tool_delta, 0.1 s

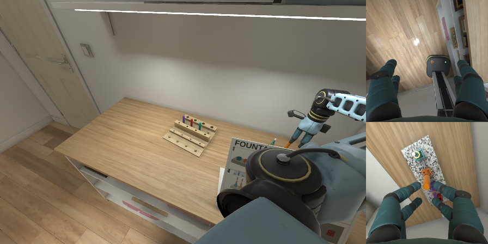R 518 486 421, 0 100 0, 71 1 70, 21, tips 18 -19 131, 19 19 132, -19 18 131, -19 -18 131. L -477 294 81, 0 100 0, 70 0 72, 112, tips 19 66 131, 19 -66 131, -19 -66 131, -19 66 131. Base. Head -46 41. Camera 634, 0 66 75, 100 0 0

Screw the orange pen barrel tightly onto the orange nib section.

R501505503499500465501t500500500i500500500m500500500r500500500 L500500500 B500500500 E500500
